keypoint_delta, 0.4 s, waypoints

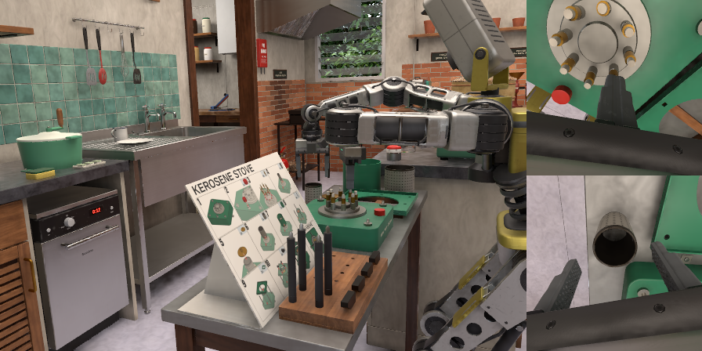R 160 314 1543, 1 100 0, 99 -1 -15, 83. L 248 308 1320, 0 100 0, 2 0 100, 0. Base. Camera 1207, -1 20 98, 100 4 0

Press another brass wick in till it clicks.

R500499500 L474506512500500500500501500 B500500500
